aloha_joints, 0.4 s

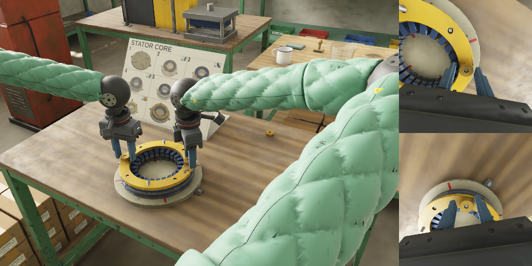R joints 106 25 -113 106 -81 70 125, 720 17 76, 1 1 -100, -75 -66 -1, 38. L joints 105 50 -113 121 92 -75 -106, 659 202 75, 0 0 -100, -10 99 0, 38. Torso joints 631. Base. Camera 50 -356 677, 74 38 -56, 43 -90 -3
[1.838, 0.875, -1.976, 2.108, 1.604, -1.316, -1.845, 0.35, 1.845, 0.429, -1.980, 1.846, -1.417, 1.215, 2.190, 0.35, 0.631, 0.000, 0.000, 0.000]

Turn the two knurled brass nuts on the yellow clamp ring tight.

[1.846, 0.874, -1.986, 2.107, 1.612, -1.308, -0.952, 0.35, 1.808, 0.440, -1.934, 1.842, -1.437, 1.255, 1.294, 0.35, 0.631, 0.000, 0.000, 0.000]
